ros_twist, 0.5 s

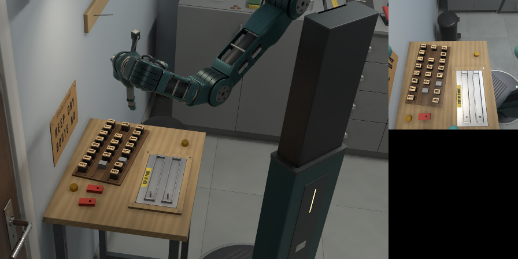R 214 418 419, 53 -52 -67, -85 -38 -38, 148, tips 0 -84 153, 73 42 153, -73 42 153. Base. Camera -943 1177 1239, 62 -53 -58, -61 -79 7

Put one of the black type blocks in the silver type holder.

twist: {linear: {x: 0.000, y: 0.000, z: 0.000}, angular: {x: 0.00, y: 0.00, z: 0.00}}
gripper: {position: 0.148}
thumb: {thumb_x: 0.000, thumb_y: 0.000, thumb_z: 0.000}
index: {index_x: 0.000, index_y: 0.000, index_z: 0.000}
middle: {middle_x: 0.000, middle_y: 0.000, middle_z: 0.000}
cmd_vel: {linear: {x: 0.000, y: 0.000}, angular: {z: -0.006}}
